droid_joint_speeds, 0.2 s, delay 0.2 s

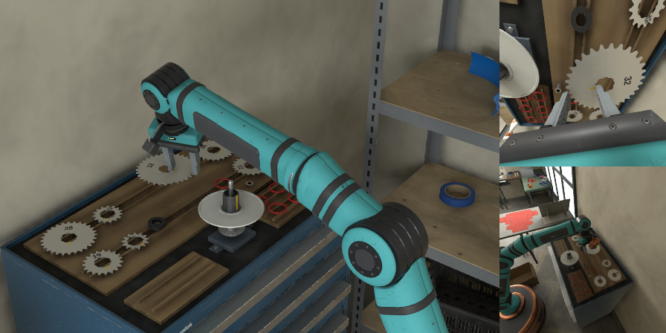R joints 27 22 59 -14 92 66, 775 -420 118, -2 -25 -97, 100 -7 0, 48. Camera 216 1048 1073, 23 -82 -52, -96 -26 -1

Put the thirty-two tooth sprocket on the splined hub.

[0.00, -0.34, 0.25, -0.03, 0.15, 0.24, 0.65]
